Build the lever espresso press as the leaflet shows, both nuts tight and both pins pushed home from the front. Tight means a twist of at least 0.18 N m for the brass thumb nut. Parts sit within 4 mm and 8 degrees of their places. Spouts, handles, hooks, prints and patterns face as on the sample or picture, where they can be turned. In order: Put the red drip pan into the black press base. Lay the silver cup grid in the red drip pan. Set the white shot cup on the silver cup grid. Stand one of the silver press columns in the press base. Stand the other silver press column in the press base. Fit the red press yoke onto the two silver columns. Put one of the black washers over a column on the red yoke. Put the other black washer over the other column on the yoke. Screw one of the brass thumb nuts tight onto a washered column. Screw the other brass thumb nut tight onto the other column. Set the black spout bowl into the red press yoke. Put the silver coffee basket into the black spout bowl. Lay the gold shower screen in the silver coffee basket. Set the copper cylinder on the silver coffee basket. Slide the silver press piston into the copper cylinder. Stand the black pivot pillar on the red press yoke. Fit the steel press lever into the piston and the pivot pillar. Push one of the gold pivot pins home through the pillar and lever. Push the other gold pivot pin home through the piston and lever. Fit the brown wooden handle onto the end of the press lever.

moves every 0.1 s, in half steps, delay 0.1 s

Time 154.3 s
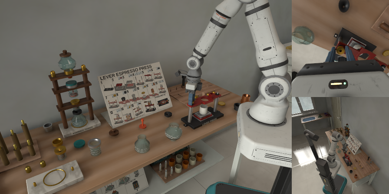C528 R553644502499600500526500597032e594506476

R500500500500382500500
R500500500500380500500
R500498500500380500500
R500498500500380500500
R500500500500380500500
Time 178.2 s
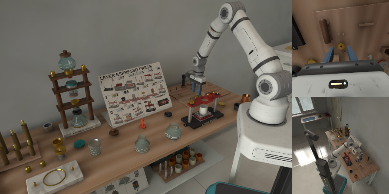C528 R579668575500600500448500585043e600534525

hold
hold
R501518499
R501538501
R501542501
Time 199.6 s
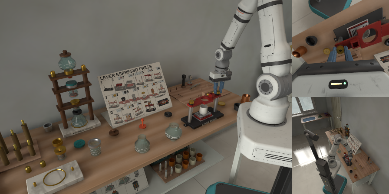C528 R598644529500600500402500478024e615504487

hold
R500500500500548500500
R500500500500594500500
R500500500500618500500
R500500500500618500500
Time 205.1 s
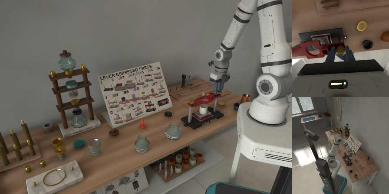C528 R598644528500600501576500565032e615504487

R500500500499380499500
R500500500500380500500
R500498500500380500500
R500500500500380500500
R500500500500380500500
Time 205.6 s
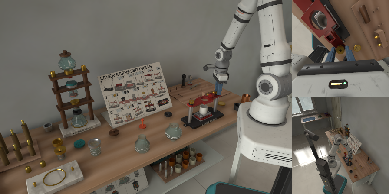C528 R598644528500600500480500598032e615504487

R500500500500380500500
R500498500500380500500
R500500500500380500500
R500500500500380500500
R500500500500380500500
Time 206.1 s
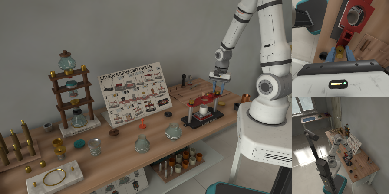C528 R598644528500600501408500540032e615504487

R500500500500388500500
R500500500500428500500
R500500500500472500500
hold
R500500500500500500500
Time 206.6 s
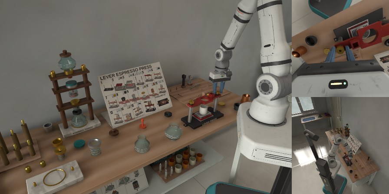C528 R598644528500600500403500477032e615504487

R500500500500500500492
hold
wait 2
R500498500500500500492
hold
hold
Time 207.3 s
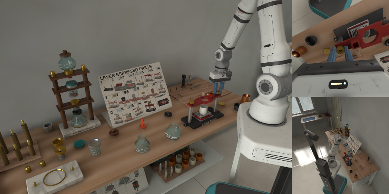C528 R598644528500600500403500477025e615504487

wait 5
R500498500500548500500
R500498500500594500500
R500498500500618500500
R500498500500618500500
R500498500501620501500
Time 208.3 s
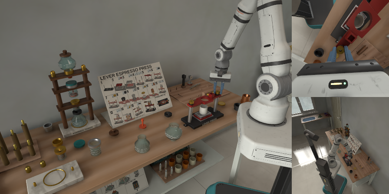C528 R598644528500600500408500539025e615504487

R500498500501620501500
R500498500500620500500
R500498500500620500500
R500498500500620500500
R500498500500620500500
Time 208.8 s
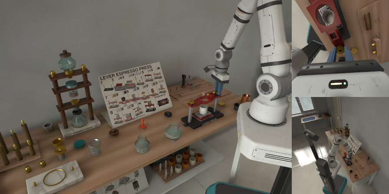C528 R598644528500600501489499599025e615504487

R500498500500620500500
R500498500500620500500
R500498500500618500500
R500498500500618500500
R500498500501620499500
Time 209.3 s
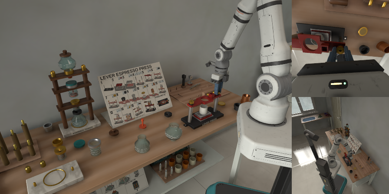C528 R598644529500600500581500559025e615504487

R500498500501620499500
R500498500501620501500
R500498500501620501500
R500498500500620500500
R500498500500620500500
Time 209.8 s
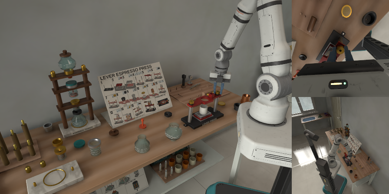C528 R598644529500600500591500458025e615504487

R500498500500620500500
R500498500500620500500
R500498500500620500500
R500498500500620500500
R500498500500620500500
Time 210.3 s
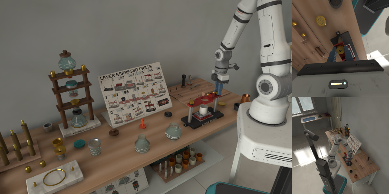C528 R598644528500600500507500400025e615504488

R500498500501620499500
R500498500501620499500
R500498500501612501500
R500498500501572501500
hold
